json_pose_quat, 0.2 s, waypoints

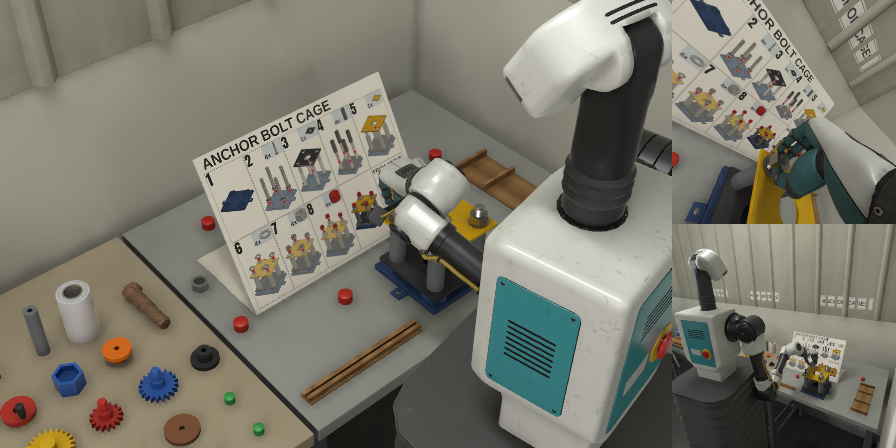R 465 -337 160, 17 -28 -94, 90 -34 26, 22, tips 15 29 122, 21 69 128, 0 64 134, -10 40 66, -21 39 60. Base. Camera -279 700 1237, 49 -57 -66, -77 -64 -2
{"arm": {"position": [0.465, -0.337, 0.160], "rotation": [0.167, 0.818, 0.551, -0.007], "gripper": 0.022, "thumb": [0.015, 0.029, 0.122], "index": [0.021, 0.069, 0.128], "middle": [0.000, 0.064, 0.134], "ring": [-0.010, 0.040, 0.066], "little": [-0.021, 0.039, 0.060]}, "base": [0.000, 0.000, 0.000]}

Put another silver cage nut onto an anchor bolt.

{"arm": {"position": [0.466, -0.337, 0.160], "rotation": [0.165, 0.868, 0.468, -0.028], "gripper": 0.008, "thumb": [0.015, 0.038, 0.119], "index": [0.020, 0.066, 0.127], "middle": [0.003, 0.051, 0.130]}}
